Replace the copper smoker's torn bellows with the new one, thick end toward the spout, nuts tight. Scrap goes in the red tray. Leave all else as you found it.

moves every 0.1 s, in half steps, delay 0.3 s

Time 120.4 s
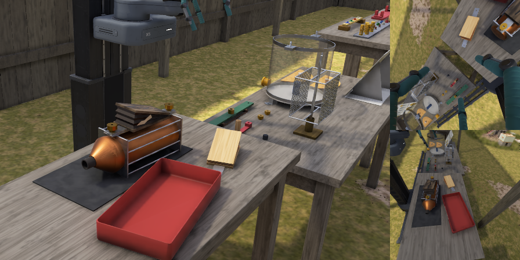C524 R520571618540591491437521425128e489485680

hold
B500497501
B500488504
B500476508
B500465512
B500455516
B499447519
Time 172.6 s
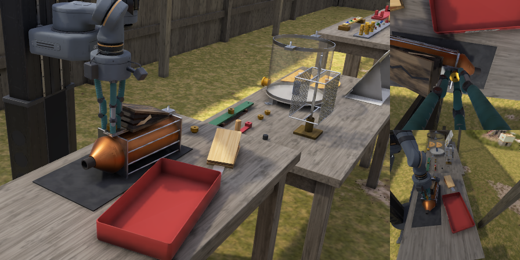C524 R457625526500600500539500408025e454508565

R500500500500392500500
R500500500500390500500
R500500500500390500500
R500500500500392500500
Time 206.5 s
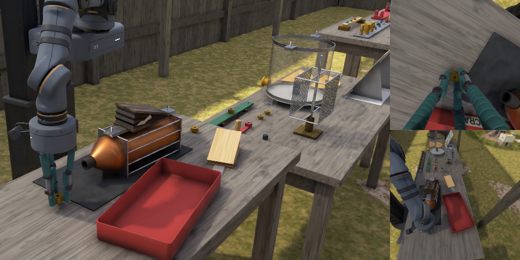C524 R432654480500600500440500580025e434539523

hold
R500504500
R500508500
R500510500
R500510500
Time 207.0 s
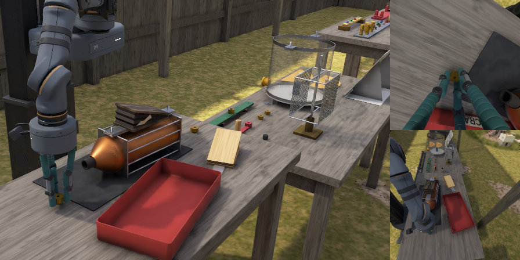C524 R432654480500600500441500580025e434539522

R500508500
R500508500
R500510500
R500510500
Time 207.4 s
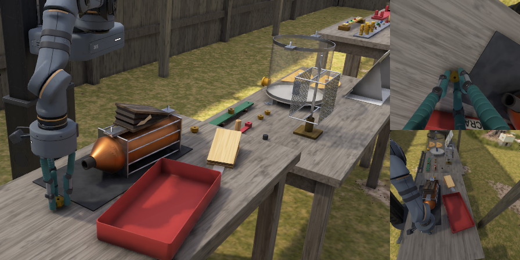C524 R432656480500600500441499580025e434541522

R500500500
hold
hold
hold
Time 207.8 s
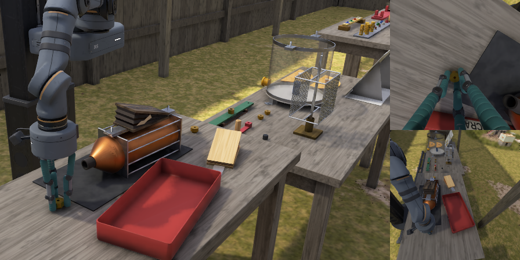C524 R432657480500600500441500580025e434542522

hold
hold
R500500500500500500510
hold
hold
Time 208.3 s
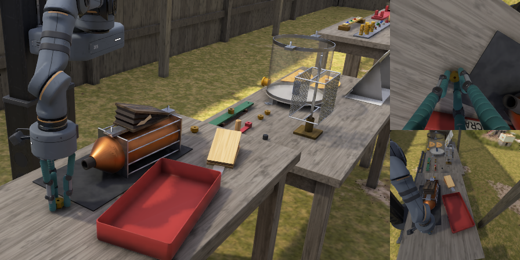C524 R432657480500600500441500580025e434541522

hold
hold
hold
R500484500500500500540
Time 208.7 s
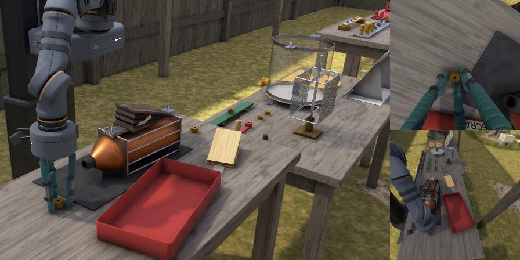C524 R432657480500600500441500580035e434541522

R500466500497500501540
R500442500497498501540
R500422500499498502540
R500406500499498502540
R502400501499496502540
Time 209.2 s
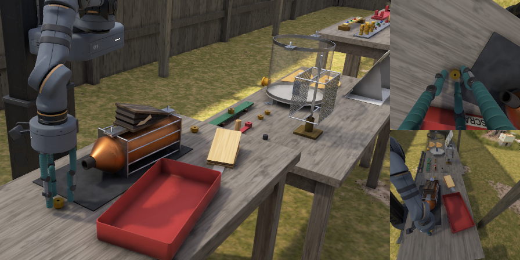C524 R432652480499600499440500580047e434538523

R501396503499496502540
R502398505498496504540
R509400513498496504540
R520404527498496504533
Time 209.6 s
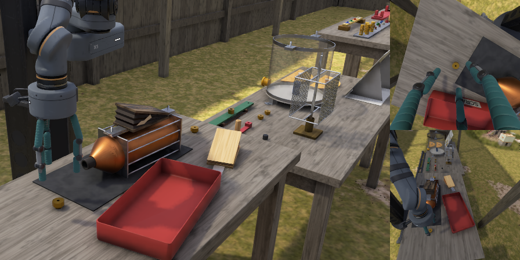C524 R432631480498600497439501579082e435524529

R533418547497494505500
R544436562496494505500
R552458573495494506500
R557478582497494507500
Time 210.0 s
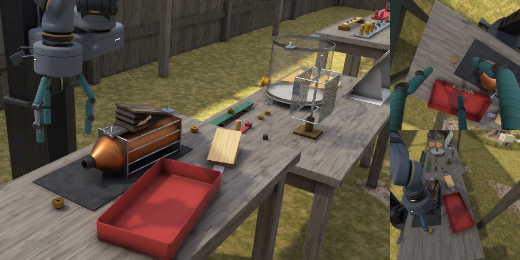C524 R435609485496600494436502577118e437509539

R559492585497494507500
R559498585497494505500
R559500585497494505500
R559500585497494507500e544486576
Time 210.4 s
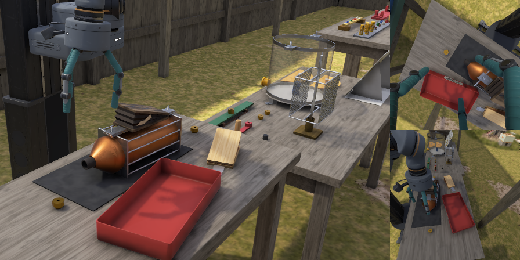C524 R447601501492599489432503574128e446498557

R559502585497494507500e543490578
R559500585495494506500
R559500585497494505500
R558500583497494505500
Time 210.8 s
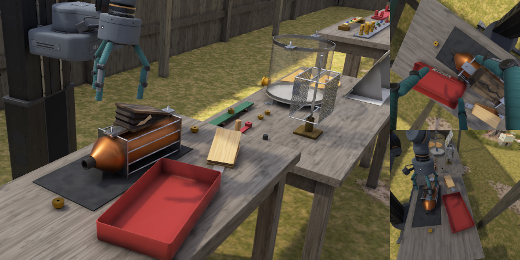C524 R460601520488598485429502570128e455493574

R556504579497494507500
R550510572497492507500
R539518558497492507500
R526524539496494505500
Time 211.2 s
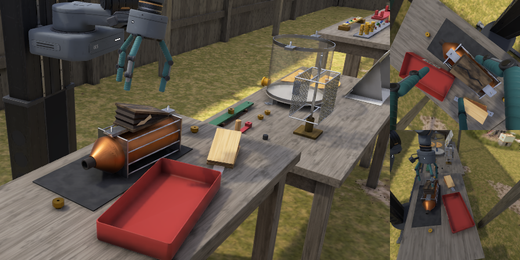C524 R473601538485597480426502567128e463491590

R514524518496496503500
R503520504498498504500
R498512499
hold
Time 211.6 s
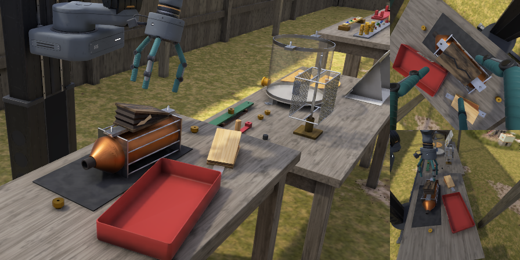C524 R481605549482595476422501563128e469492599

hold
R500500500
hold
hold
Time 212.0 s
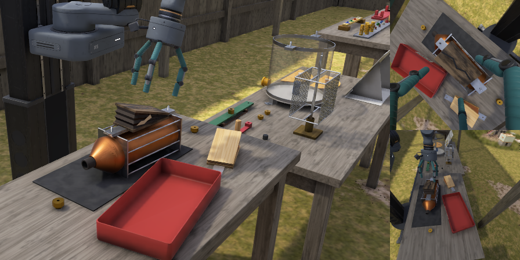C524 R481607549480595475422500562128e471493598

hold
R498512495500498500500
R494528489500496500500
R492544483500496500500
R491554482
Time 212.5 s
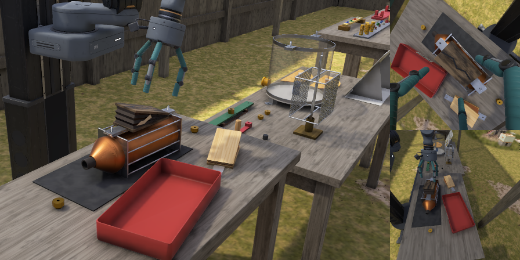C524 R481607549481595475422500562128e471493598

R492550485501498498500
R492540489
R493528492
R495518496
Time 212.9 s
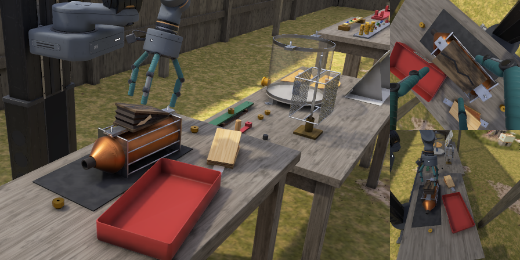C524 R479617546481595475420500561128e474498592

R499508497
hold
hold
hold
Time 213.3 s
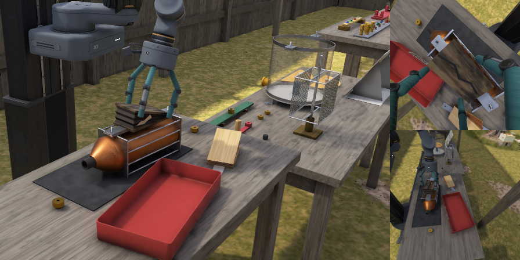C524 R478623544482595476420500560128e476502587

R500500500499500502475
hold
R502500501500500500500
hold
hold
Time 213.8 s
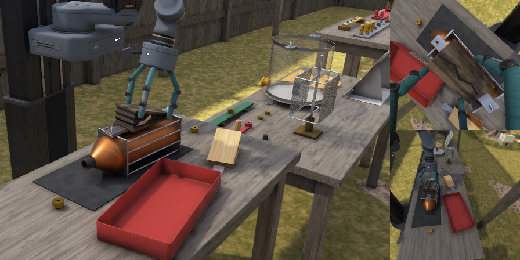C524 R478624544481595475420500560128e476502587

R501500498
hold
hold
R501496498500498500490
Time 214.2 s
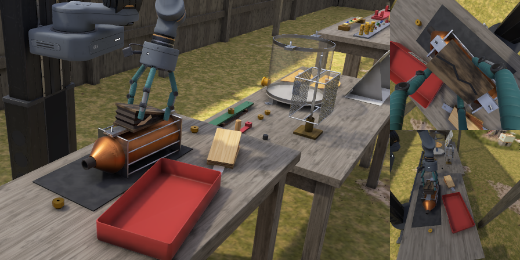C524 R478624544481595475420500560111e476502587

R501486498
R503474499
R501464498
R504462491
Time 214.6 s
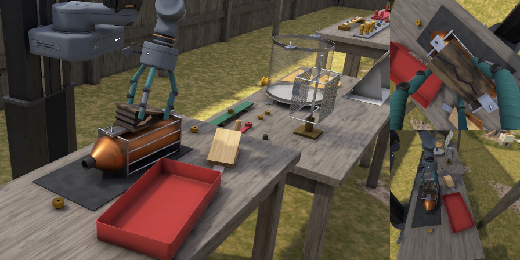C524 R478623544481595475420500560110e476502587

R508466477500496500500
R516476452500494500500
R526488426500492500500
R532498409500490500500
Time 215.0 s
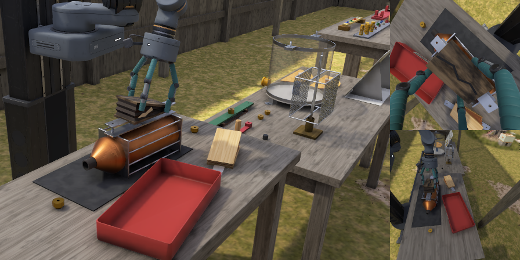C524 R479616543482595475420500560110e473498590

R535502402501486498500
R536500400499486497500
R534498399498486499500
R535500397498486499500
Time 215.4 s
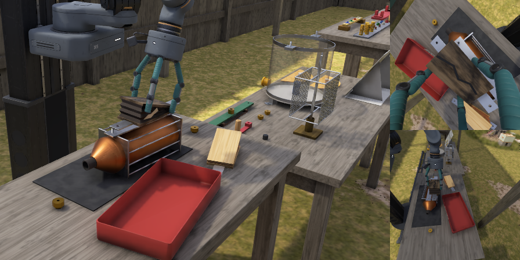C524 R483613529482595475417499555110e474500581

R538504396497486496500
R537512398497486496500
R534524403498486499500
R530544412498488499500
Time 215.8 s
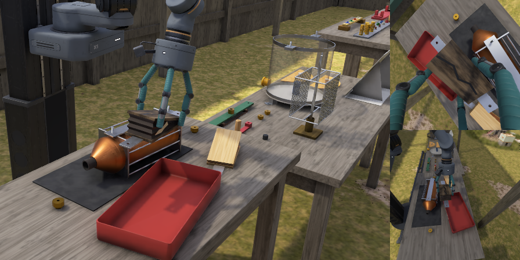C524 R491613507485595474411498546110e477507565

R524564430496492498500
R516570452496494498500
R509566476
R505554489
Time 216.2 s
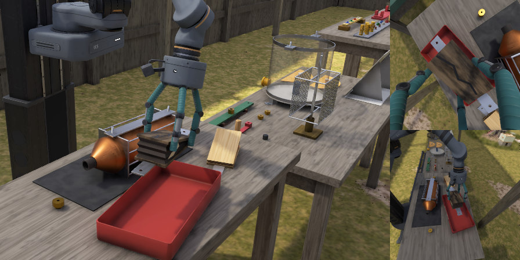C524 R498619486487595473407498537110e479522549

R502538496
R500520500
R499508502
hold
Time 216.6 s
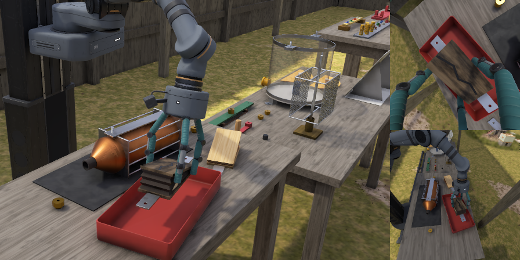C524 R501633478489595472406499535110e481535543

hold
hold
R499510502500498500500
R497524501
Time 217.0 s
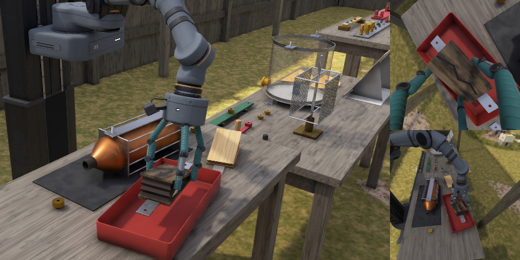C524 R501636478489595471406500535110e481536542

R497542501e505530498
R497552501501500498500e504538497
R500548500
R497540501
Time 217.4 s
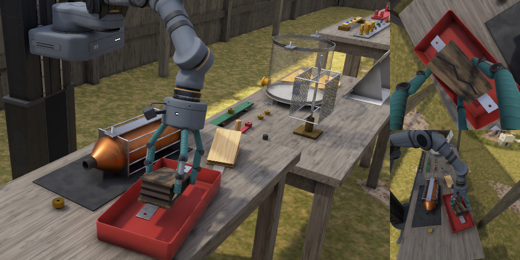C524 R500640479489595471406500534110e481538542

R497528501
R499520502
R502514501
R500510500498500499500
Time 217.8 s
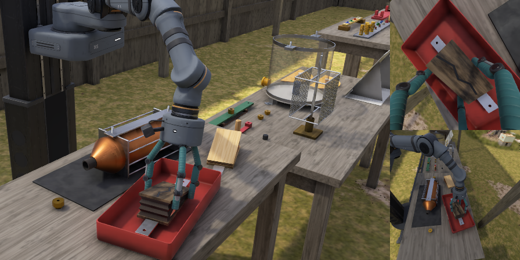C524 R500651479490595472406500534110e482546541

R498504499
hold
R500502500503500499500
hold
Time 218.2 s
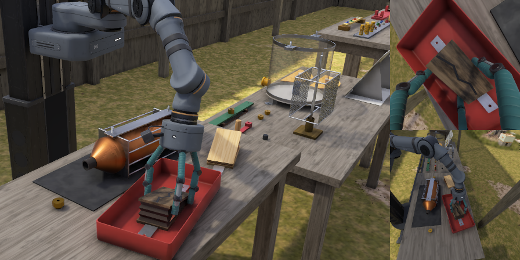C524 R500653479490595470406501534110e482548541

hold
R499502502503500499518
hold
hold
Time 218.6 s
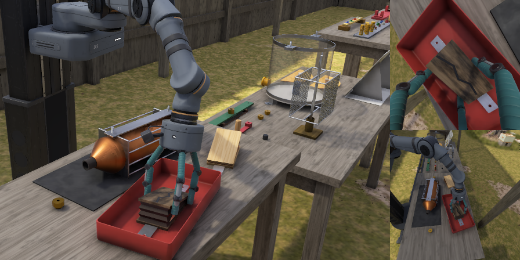C524 R500653479490595471406501534110e482548541

hold
hold
hold
R502498501
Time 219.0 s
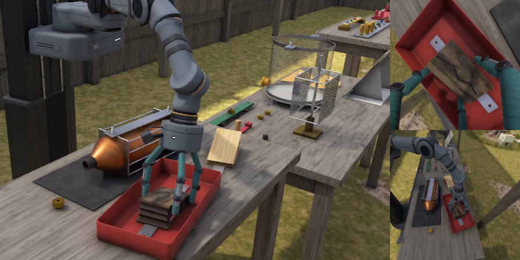C524 R500654479490595471406500534125e482548541

R503486504
R502468510
R503446517
R508434521
R509434524500502500500
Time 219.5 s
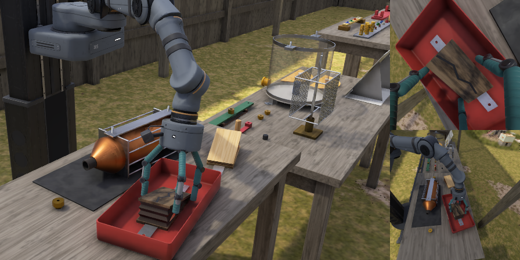C524 R500652479490595472406501534128e482547541

R508444526501508498500
R511464532503524493500
R516484541506540487500
R523496555508556484500
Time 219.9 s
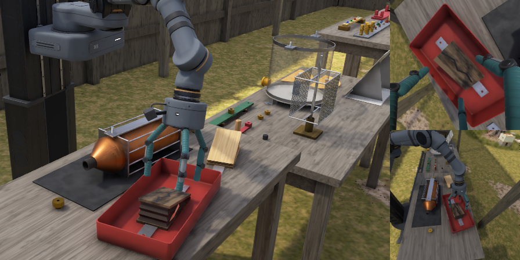C524 R502639483491595471406501534128e483535545

R528496568511570481500
R530496576511580481500
R530496576512584484500
R532496577514584484500
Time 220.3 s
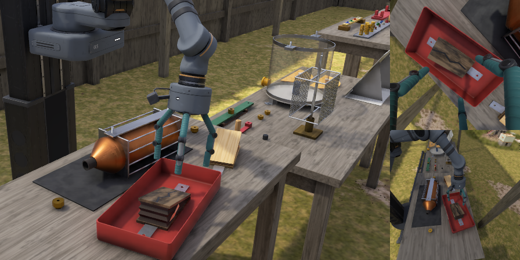C524 R505634493492597477420508560128e484529550

R530496576515582487500e511498532
R530496578516582490500
R531496579516584494500
R530496576517584497500
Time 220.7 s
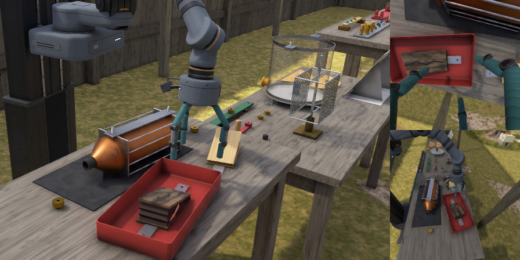C524 R512633509496599489473509596128e487527557

R531496574516582499500
R530496576517582501500
R531496579518584504500
R531494579519584507500
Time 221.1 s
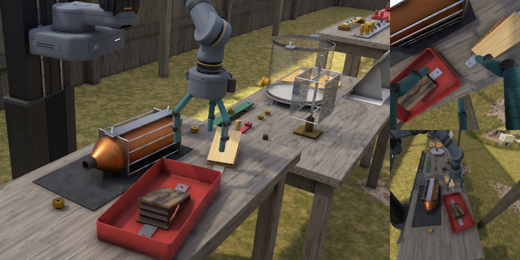C524 R519632527499600503537498593128e490526564

R530496576521582508500
R526504567520578509500
R522512557520572514500
R516520541518562513500
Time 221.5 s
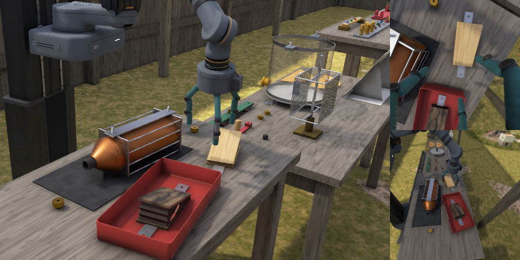C524 R526631544502599515585490551128e493526570

R510528525513548510500
R503526512510534507500
R501518507506522505500
R499508502
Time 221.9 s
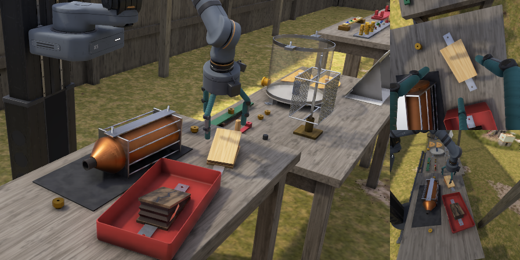C524 R531634557505596527600495497128e495529572

R502502501500502500500
hold
hold
hold
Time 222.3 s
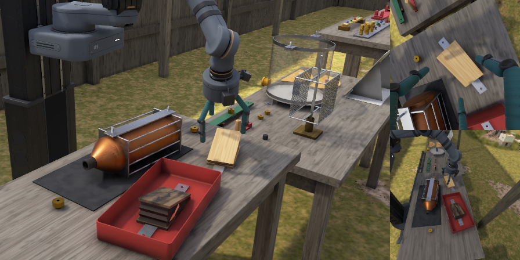C524 R532638558506595531598500479128e496532571

R501514503
R504530506
R506546511
R506556516498500499500e510540511
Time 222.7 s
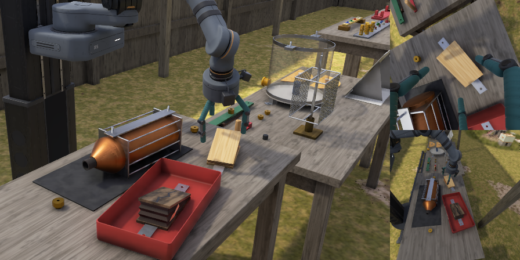C524 R532638558507595531598500478128e496532571

R506552516
R503542512
R501530507
R502520505
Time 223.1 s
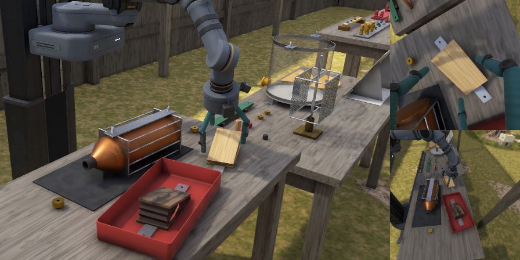C524 R533649561507595531598500478128e498539572

R501508503
hold
hold
hold
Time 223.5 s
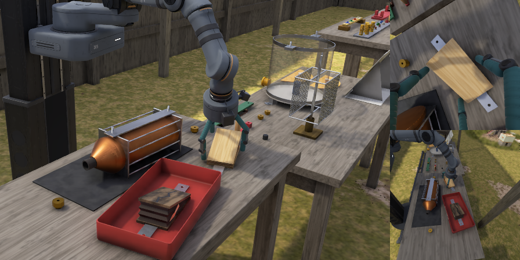C524 R534655563507595530598500478128e499544572

R500500500500500500476
hold
hold
hold
hold
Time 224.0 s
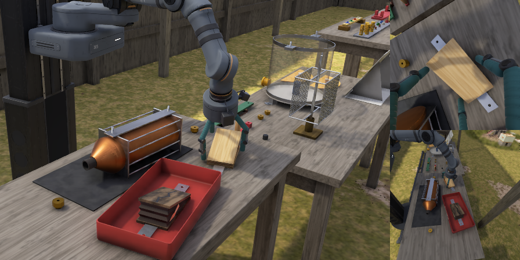C524 R533654563507595530598500478128e499544573

hold
hold
hold
R500492500500500500490
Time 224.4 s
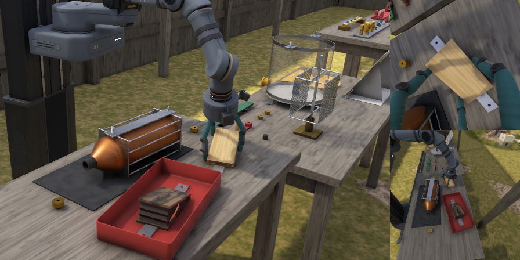C524 R533654563507595530598500478111e499544573

R500478500
R500452500500494500500
R500426500500480500500
R500408500500466500500
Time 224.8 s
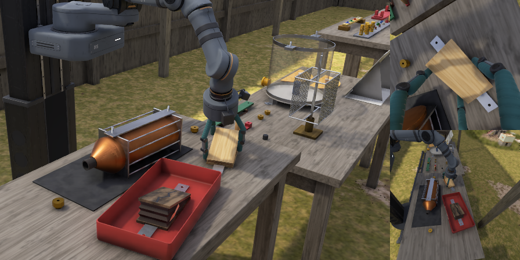C524 R533653563507595530598500478110e499543573

R497400501502456501500
R491400500502446501500
R484404497502436501500
R472420494502432501500
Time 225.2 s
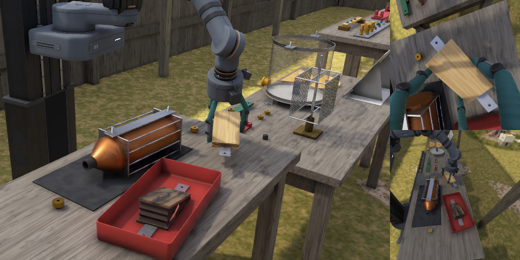C524 R533636563502595530600499497110e498533575

R461442493502430501500
R451462490502428501500
R443476489502428501500
R440488487502428501500
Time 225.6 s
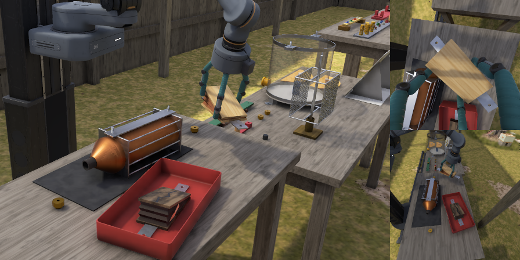C524 R529617562488595527590499543110e498522576

R436496485499428502500
R434498485499428502500
R434500485500428500500
R436500485500430500500
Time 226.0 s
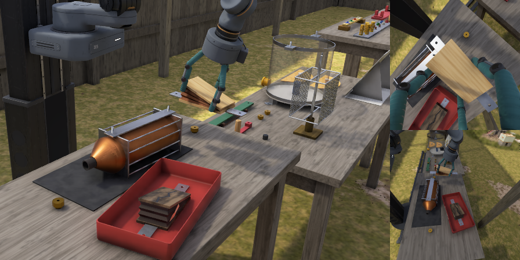C524 R516613559475595517554499584110e495515579

R436500485499430502500
R437498484499428502500e467466533
R437498484499428502500
R436498485499430502500
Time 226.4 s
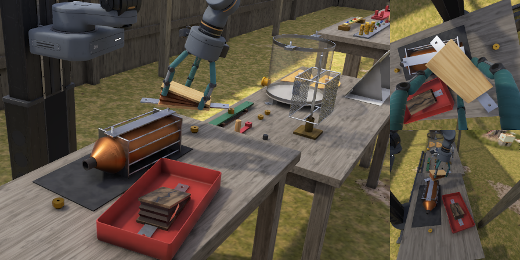C524 R502613556470595501502499600110e490507584

R439500484499432502500
R443500484499440502500
R446502488499448502500
R450508490501462503500
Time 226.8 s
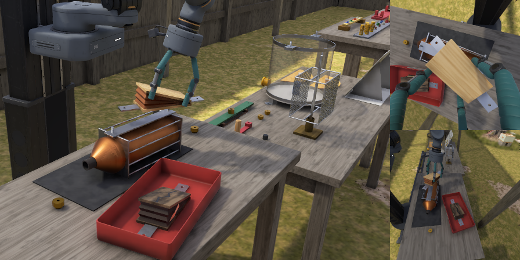C524 R488613553474595485449500586110e481499591

R451514490502478501500
R459516489500490500500
R470514493
R485508499499500502500
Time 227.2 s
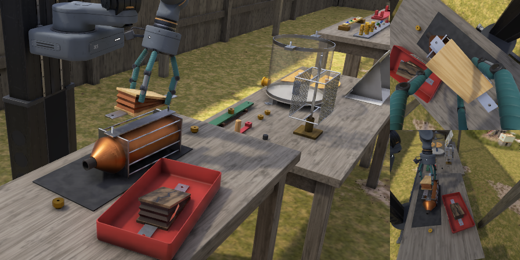C524 R477614550481595477422499562110e473494592

R495502502
hold
hold
hold
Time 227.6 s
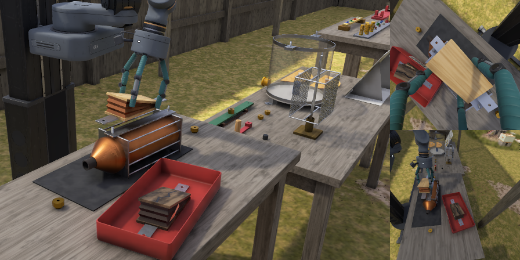C524 R471617549481595476420500560110e470494590

hold
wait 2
R510500494
R519502489
R526504483
